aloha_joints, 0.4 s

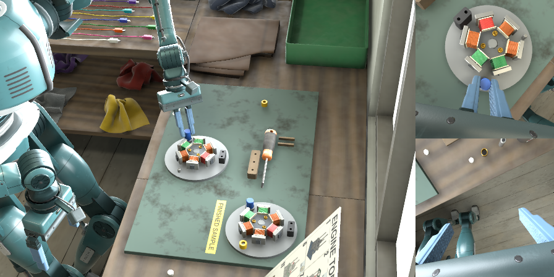R joints 99 78 -97 123 -88 90 -135, 360 -329 207, 0 0 -100, 0 -100 0, 110. L joints 77 70 -109 122 62 -42 14, 393 228 55, 29 -31 -91, -74 -68 0, 17. Torso joints 387. Base. Camera 1041 -1035 1301, -31 67 -67, 92 38 -5
[1.347, 1.217, -1.897, 2.128, 1.091, -0.740, 0.237, 0.15, 1.729, 1.357, -1.700, 2.148, -1.529, 1.574, -2.353, 1.00, 0.387, 0.000, 0.000, 0.000]

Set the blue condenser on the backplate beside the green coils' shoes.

[1.328, 1.208, -1.901, 2.114, 1.068, -0.723, 0.246, 0.00, 1.730, 1.357, -1.700, 2.148, -1.529, 1.574, -2.353, 1.00, 0.387, 0.000, 0.000, 0.000]
